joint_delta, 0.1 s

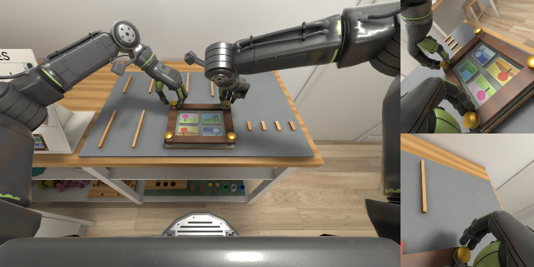R joints 113 20 -114 103 76 -88 119, 503 -96 75, -1 -1 -100, 79 -61 0, 25, tips 16 27 124, 24 67 125, 6 68 125, -10 41 57, -22 40 52. L joints 85 35 -77 79 114 -78 -56, 505 99 76, 0 1 -100, 15 99 1, 28, tips 16 -26 124, 24 -69 125, 6 -69 125, -10 -40 60, -22 -40 54. Torso joints 311. Base. Head 0 54. Camera 96 1 450, 59 0 -81, 0 -100 0

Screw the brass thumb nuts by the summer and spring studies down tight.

R496587508574417622306499t500501500i500500500m500500500r500500499l500500500 L511568471634388637799501t500500500i499500500m500500500r500500502l501500502 B500500500 E501500
